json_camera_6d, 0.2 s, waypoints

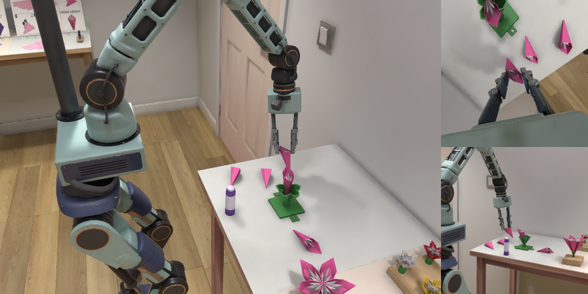R 202 -3 1107, 9 89 44, -98 1 18, 35. Base. Camera 725, 1 -82 -57
{"arm": {"position": [0.202, -0.003, 1.107], "rotation": [-0.154, 0.451, -0.879, -0.984, 0.011, 0.178], "gripper": 0.035}, "base": [0.000, 0.000, 0.000]}

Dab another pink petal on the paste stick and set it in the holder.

{"arm": {"position": [0.174, 0.002, 1.080], "rotation": [-0.168, 0.595, -0.786, -0.974, 0.023, 0.225], "gripper": 0.035}, "base": [0.000, 0.000, 0.000]}
